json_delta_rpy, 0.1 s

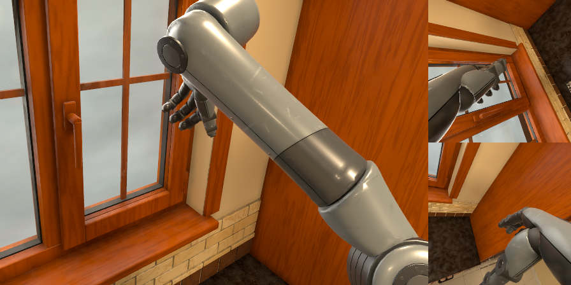R 435 60 1854, 0 0 -100, 100 0 0, 96, tips 17 -13 122, 29 106 123, 6 107 125, -18 107 121. L 477 536 1795, -3 59 -81, -92 30 25, 0, tips 66 -95 79, 27 -81 105, 6 -85 111, -16 -79 105. Camera -84 474 2054, 90 -3 -44, 3 -99 12

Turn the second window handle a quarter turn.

{"left": {"position": {"x": 7.1, "y": 11.1, "z": -6.8}, "rotation": {"roll": 5.2, "pitch": 3.5, "yaw": -2.4}}}
